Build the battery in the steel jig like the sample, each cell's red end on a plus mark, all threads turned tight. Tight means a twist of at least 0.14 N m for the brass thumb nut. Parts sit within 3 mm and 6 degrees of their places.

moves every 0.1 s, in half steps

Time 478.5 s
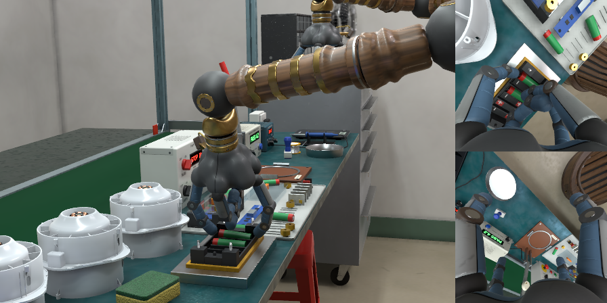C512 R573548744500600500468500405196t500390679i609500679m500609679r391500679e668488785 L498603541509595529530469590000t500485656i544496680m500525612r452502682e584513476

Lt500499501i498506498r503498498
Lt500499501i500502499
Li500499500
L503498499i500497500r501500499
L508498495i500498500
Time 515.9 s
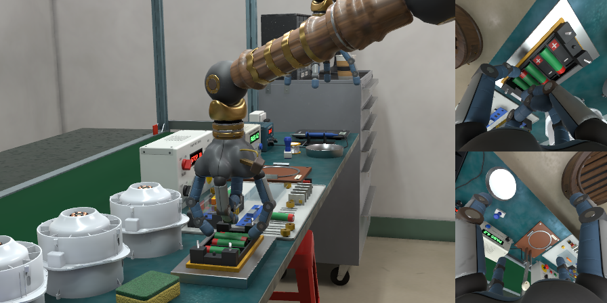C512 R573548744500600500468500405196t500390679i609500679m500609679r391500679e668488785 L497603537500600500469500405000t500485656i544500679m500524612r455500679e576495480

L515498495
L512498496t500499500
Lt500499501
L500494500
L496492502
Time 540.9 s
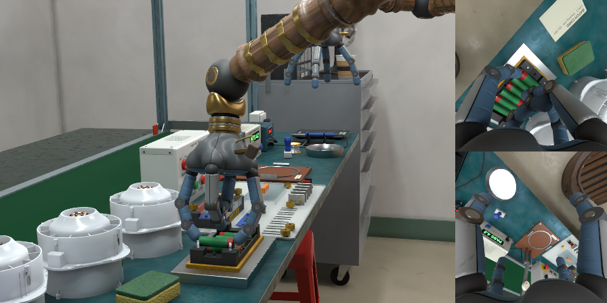C512 R573548744500600500468500405196t500390679i609500679m500609679r391500679e668489785 L491598517491595471472469409000t500485656i540500680m500525612r460500680e573483483

L503514502500502500500e488508511
L502516501
L500514500
L502510501
L502504501
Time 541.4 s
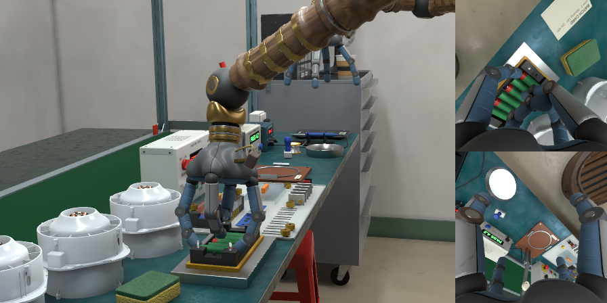C512 R573548744500600500468500405196t500390679i609500679m500609679r391500679e668488785 L491602517491595471471469409000t500485656i540500680m500524612r461500680e572485484

hold
L504500500t500498499i496500498r503500499
Lt500499500i494500497r504499498
L503500499t500499501r506498498
Lt500499501i498500497r502499498
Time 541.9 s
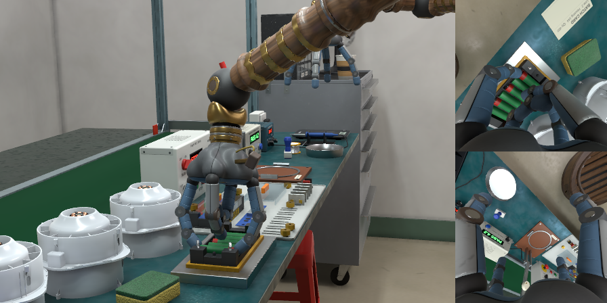C512 R573548744500600500468500405196t500390679i609500679m500609679r391500679e668488785 L491603518490595471471469409000t500486658i540500680m500525612r460501679e572485484

Li501500499r500499499
Lt500496495i502500499r497500499
Li503500501r496500500
Li504500503r495500502
Li503500503r497501503
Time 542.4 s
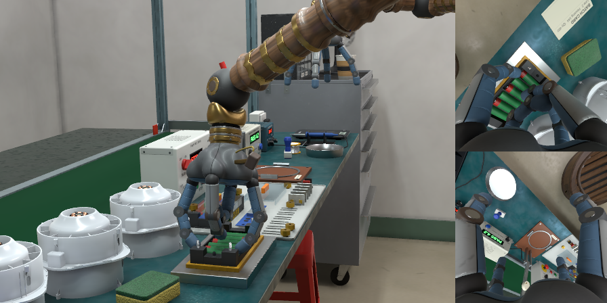C512 R573548744500600500468500405196t500390679i609500679m500609679r391500679e668488785 L491603518491595471471469409000t500485656i542500679m500524612r456501679e572485484

Li502500503r500501502
Lt500498499i503499503r503500500
Lt500499500i504499502
Lt500499501i506499502
Lt500499501i508498501
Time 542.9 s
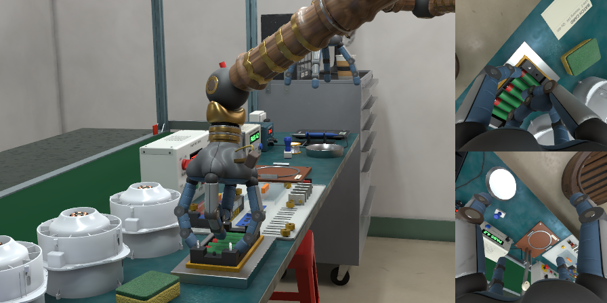C512 R573548744500600500468500405196t500390679i609500679m500609679r391500679e668488785 L491602518491595471471469409000t500485658i541500681m500525612r457501680e572485484

Li509498500
Li508498499
Lt500496495i507498499
L512500496
L516500494t500496495i505499502
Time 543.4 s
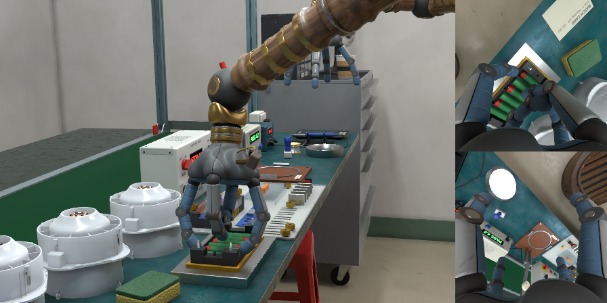C512 R572548744500600500468500405196t500390679i609500679m500609679r391500679e668488785 L492603517491595471471469409000t500485657i548498679m500524612r454501681e572485484

L511500493i499501502r502500499
L507498497i495501501r507500497
L501494498r509501497
L498492499t500499499i496501499r513501496
L500492500t500499500r515501495
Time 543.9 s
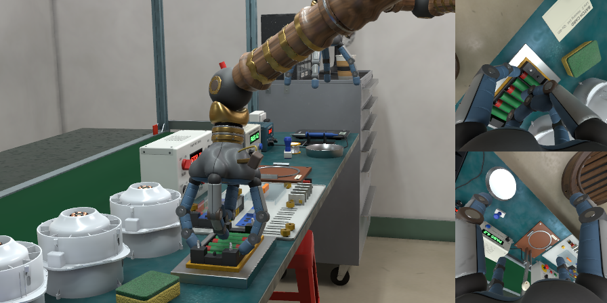C512 R572548744500600500468500405196t500390679i609500679m500609679r391500679e668488785 L492602517491595471471469409000t500485657i544500680m500525612r457501680e573485483

Lt500499501r516502495
Lr502500499
Li501500499r492499502
Lr489498502
Lt500496495
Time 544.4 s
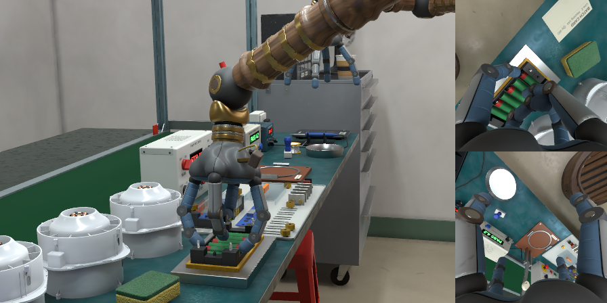C512 R573548744500600500468500405196t500390679i609500679m500609679r391500679e668488785 L492602517491595471471469409000t500487660i544500679m500524612r460501678e573485483

L502490501r495499501
L502476504t500496495
L510458518501496503500t500497496
L519444541503488507500e496468507
L528450565505480508500t500498498e494470510
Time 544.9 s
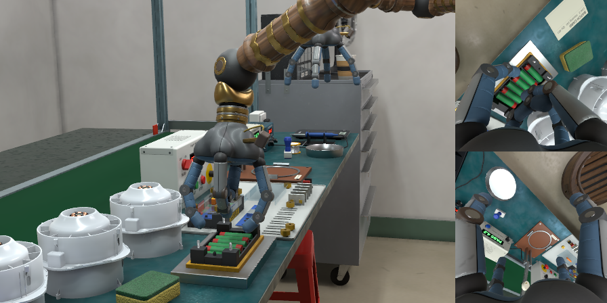C512 R573548744500600500468500405196t500390679i609500679m500609679r391500679e668488785 L495593523489595471478470407000t500484655i544500679m500524612r456500679e574479482

L538474586506476509500t500498499e484492518
L542492598508474510500t500499500e479506522
L544498599508472510500t500499501
L544500599507472507500t500499501
L544500599509474508500t500499501e470518533
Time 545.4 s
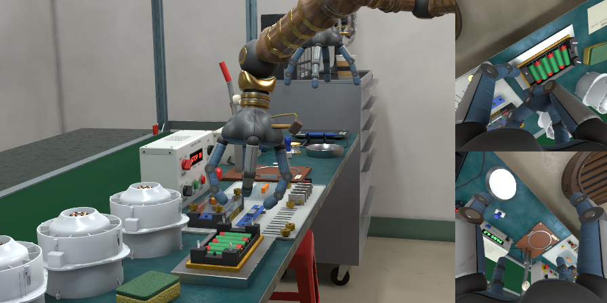C512 R572548744500600500468500405196t500390679i609500679m500609679r391500679e668489785 L506591550487596475505475403000t500486659i544500679m500525612r456500679e569480488

L544500599508474510500
L545498597509474508500
L543500596509474508500e466528542
Re494504498 L542500598509472508500t500496495e465524551
L544500599509472508500
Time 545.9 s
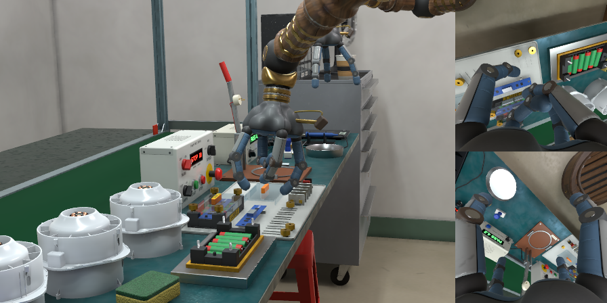C512 R573549744500600500468500405196t500390679i609500679m500609679r391500679e668488785 L518591578485597479532485407000t500486659i544500679m500524612r455500679e560485499

L545500597509474508500t500496495
L542496598509474508500t500496495e465530563
L543500596509474508500t500497497e465532570
L545498597510474506500e469536572
L545500597510472506500e470532573
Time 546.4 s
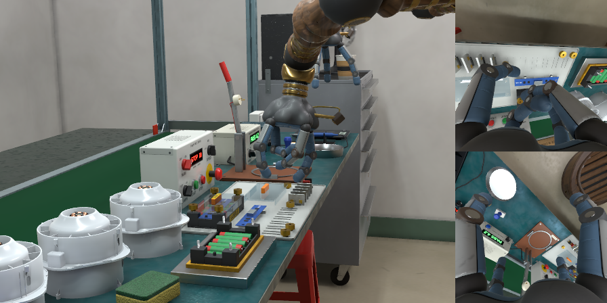C512 R573548744500600500468500405196t500390679i609500679m500609679r391500679e668488785 L528591603482597482554494416000t500484656i544500679m500524612r455500679e551494516

L543500596510472506500t500499500e473532577
L542498598512474507500t500499500e477534582
L543500596512474507500t500499501e481536587
L543500596510474506500e483534586
L543500596510474506500e487534591
